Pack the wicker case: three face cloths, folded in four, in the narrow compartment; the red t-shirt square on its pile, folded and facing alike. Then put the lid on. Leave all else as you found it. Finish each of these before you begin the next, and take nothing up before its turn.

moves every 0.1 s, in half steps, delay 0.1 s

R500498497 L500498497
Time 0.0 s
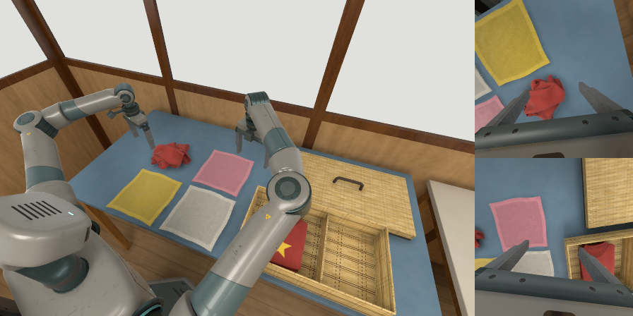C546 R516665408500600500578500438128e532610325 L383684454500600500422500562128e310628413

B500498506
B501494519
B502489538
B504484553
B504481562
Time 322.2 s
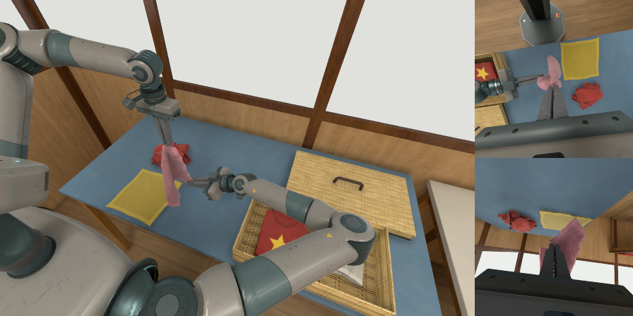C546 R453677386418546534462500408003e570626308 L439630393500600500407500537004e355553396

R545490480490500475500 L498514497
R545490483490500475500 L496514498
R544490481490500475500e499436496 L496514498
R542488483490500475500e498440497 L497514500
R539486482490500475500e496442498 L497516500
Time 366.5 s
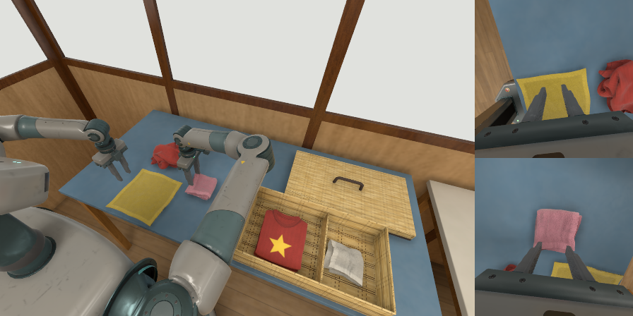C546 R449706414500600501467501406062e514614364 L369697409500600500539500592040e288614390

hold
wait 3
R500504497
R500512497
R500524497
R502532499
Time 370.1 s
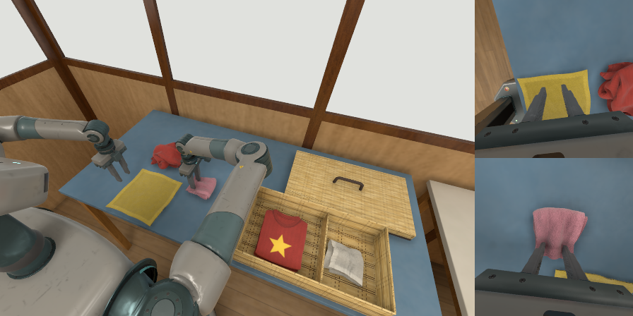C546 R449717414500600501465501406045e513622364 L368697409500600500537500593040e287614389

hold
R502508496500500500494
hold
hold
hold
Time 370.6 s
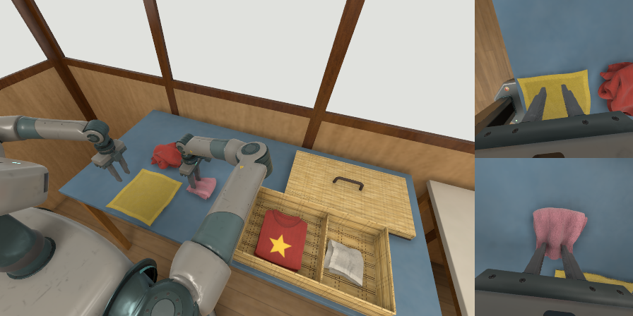C546 R449717414500600501465501406040e514622364 L368697409500600500537500593040e287614389

R501508494499500498494
hold
hold
hold
R502508496498498501494
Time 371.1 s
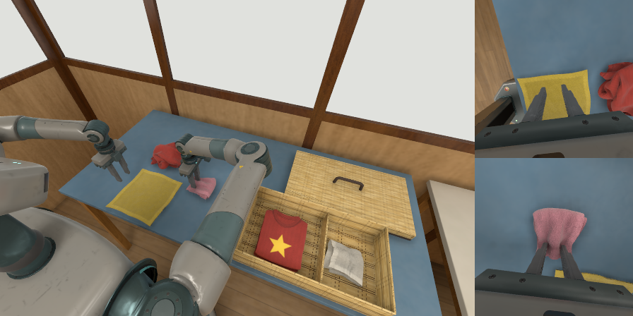C546 R449717414501600501465501406035e513622364 L368697409500600500537500593040e287614389

hold
hold
R499508496500500500500
R499508496500500500493
hold
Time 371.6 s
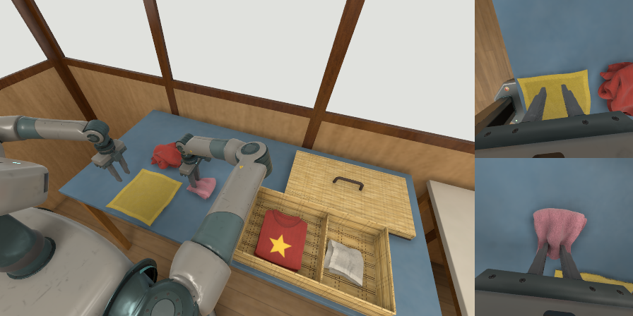C546 R449717414500600501466501406026e513622364 L368697409500600500537500593040e287614389

hold
hold
R502508496500500500490
R502508496500500500490
R502508496500500500490
R501508494500500500490
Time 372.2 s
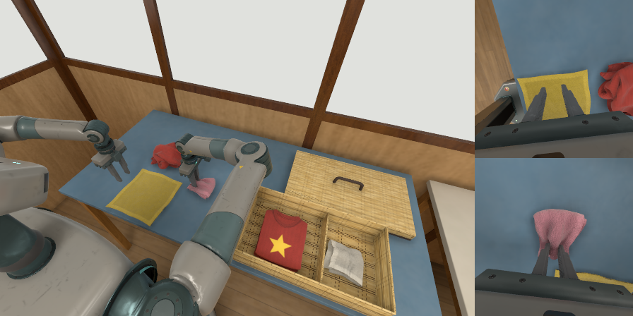C546 R449716414500600501466501406019e513622364 L368697409500600500537500593040e287614389

R501508494498500501491
R499508496498500501491
R500510497498500501491
R500510497500500500500
hold
hold
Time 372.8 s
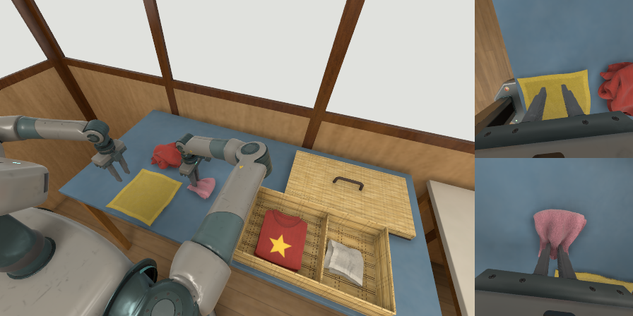C546 R449716414500600500466500406018e513622364 L368697409500600500537500593040e287614389

R504502495
R505492494
R511478491
R515462491
R521446489
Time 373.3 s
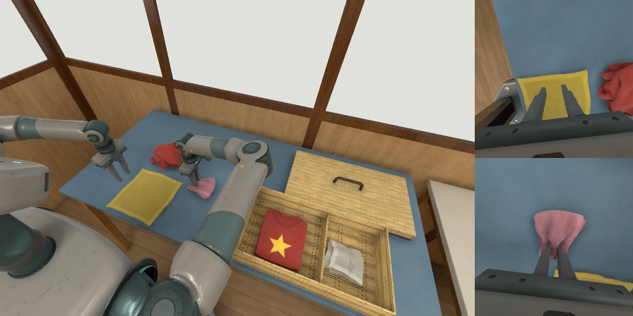C546 R450715413500600501466501406017e514621364 L368697409500600500537500593040e287614389

R523434487
R523430487
R521430489
R523434490 L500498497
R520442490
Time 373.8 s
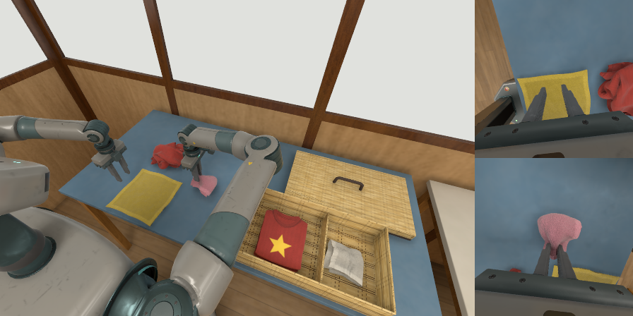C546 R455701411500600501466501406017e520613361 L368697409500600500537500593040e287614389

R517454492
R512468493
R506480495
hold
hold
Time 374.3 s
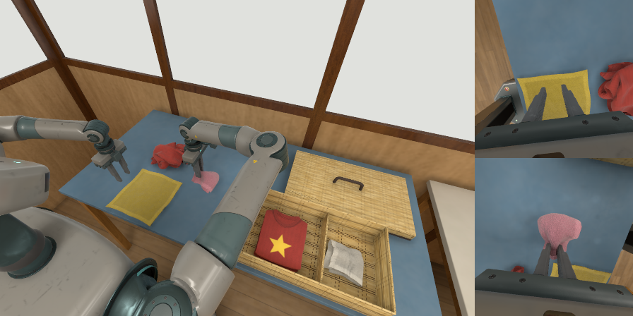C546 R457693410500600500466500406017e523607359 L368697409500600500537500593040e287614389

hold
R506492495
R511486491
R523472485
R533462477500502500500
R545450473
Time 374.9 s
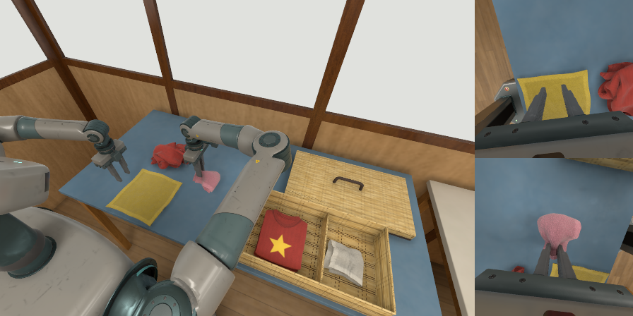C546 R460690409500600501465501406017e526605357 L368697409500600500537500593040e287614389

R553442467
R560438464500502500500e551460455
R567434459e555460450
R573436454500504500500e559464445
R577438453e560470441
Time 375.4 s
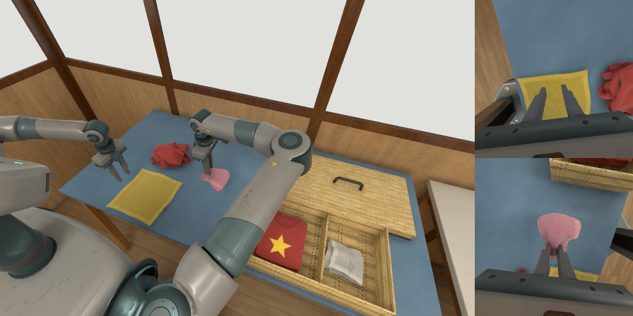C546 R473677401500600501464501407017e538597347 L368697409500600500537500593040e287614389

R579448452e558472438
R579456452497502500500
R576470451
R576480454
R578490450
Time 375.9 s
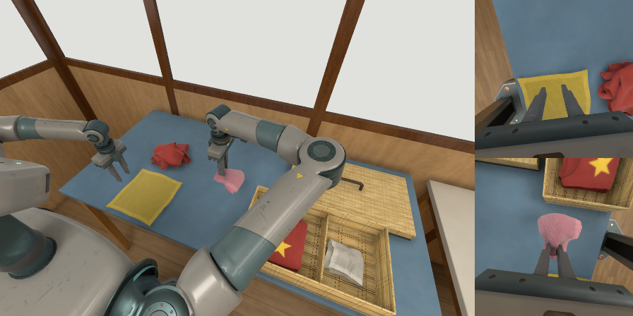C546 R489669392500600500463500407017e550593333 L368697409500600500537500593040e287615389

R584494448
R590496443
R596498438e559510412
R603498434e558508402
R608500430
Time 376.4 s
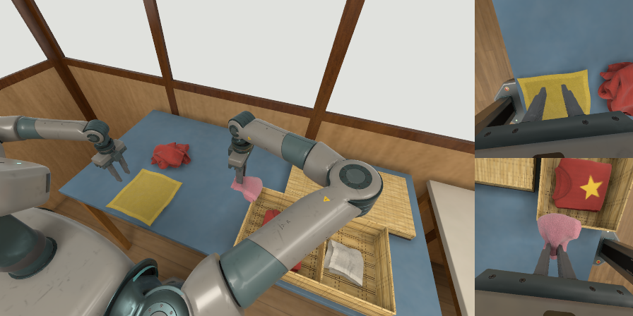C546 R508668380500600500463500407017e563594315 L368697409500600500537500593040e287615389

R614500428
R615500427
R620498426
R620498423e537524381
R620498423e531526380
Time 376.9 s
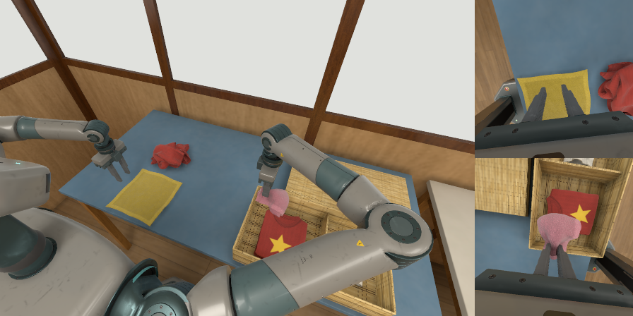C546 R533668365500600500463500407017e574600290 L369697409500600500537500593040e287615389

R619498421e523524386
R617498423e517526391
R617498425e512528397
R614498428e506526407
R609498431
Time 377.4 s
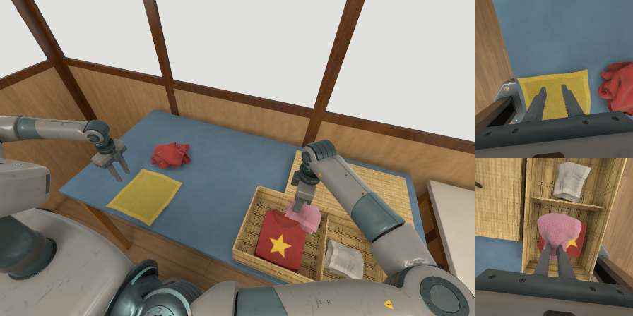C546 R558668349499600500463500407017e577606266 L369697409500600500537500593040e287615389

R603498434
R596498438
R589498442
R581498448
R573498454
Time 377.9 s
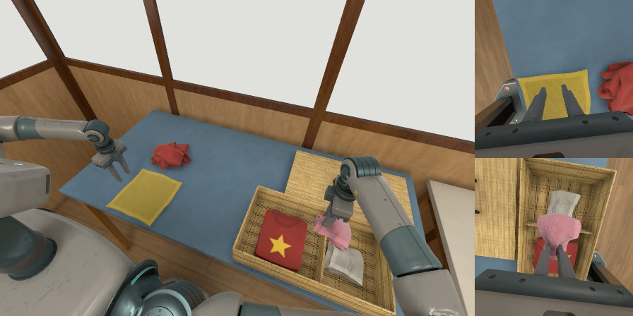C546 R579668336499600500463500407017e577611252 L369697409500600500537500593040e287615389

R564498461
R551498468
R540500474
R530504480
R525510483
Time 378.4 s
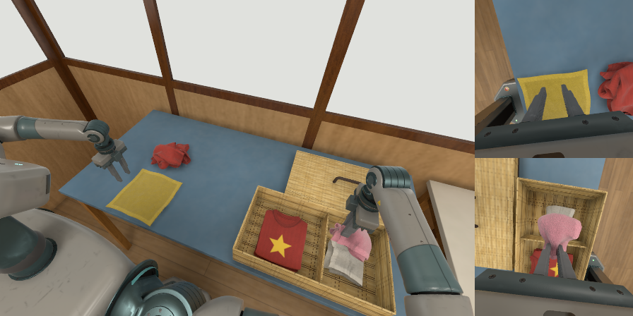C546 R590669330500600500463500407017e576613246 L369697409500600500537500593040e287615389

R522520486502502499500
R521528489
R519538488
R517544489
R517550489
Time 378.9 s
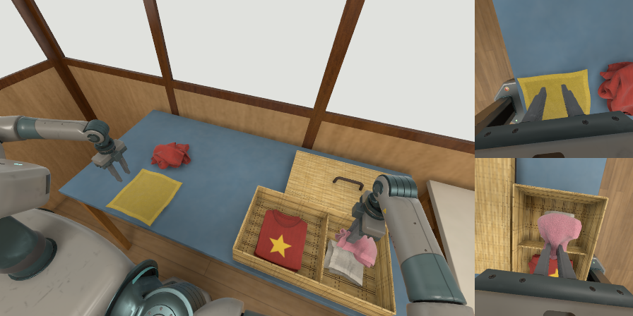C546 R594674328500600501462500407017e576614245 L369697409500600500537500593040e287615389

R515552491
R513554490
R510554493
R508554494
R506550495
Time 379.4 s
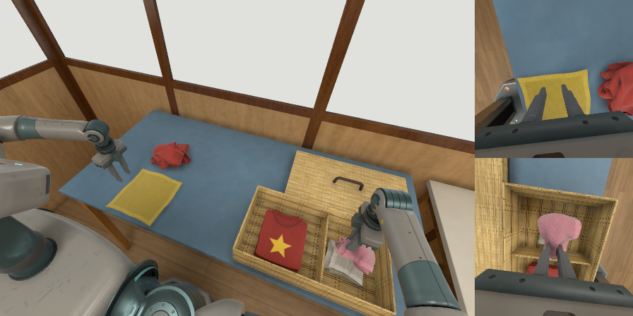C546 R598687326500600500462500407017e576617243 L369697409500600500537500593040e287615389

R503544498
R500538497
R497536500e500500510
R494534499e500498510
R491534502
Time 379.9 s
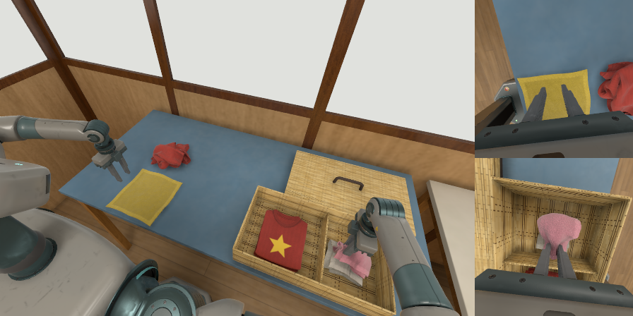C546 R598697326500600500462500407017e576618244 L369697409500600500537500593040e287614389

R491532502
R490530503
R490526500
R491520502
R493512500
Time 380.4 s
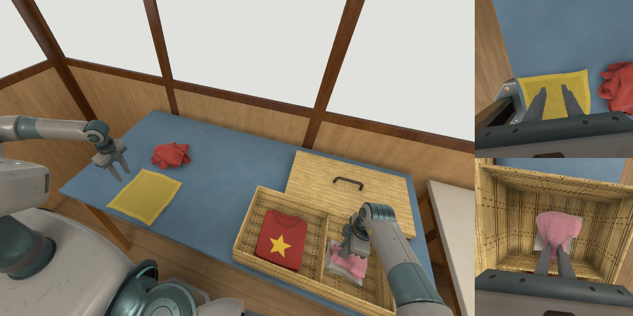C546 R596703326500600500462500407017e576618245 L369697409500600500537500593040e287614389

R496506501
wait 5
R497496500
hold
R496496501
hold
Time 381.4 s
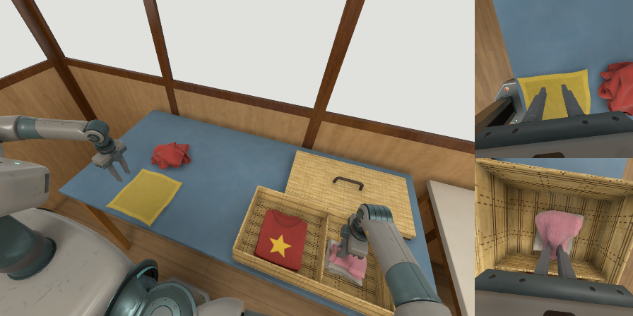C546 R596704327500600501462501407017e576619245 L369697409500600500537500593040e287614389

R497498500
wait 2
R499502498
R499504498
R496510498
R496514498
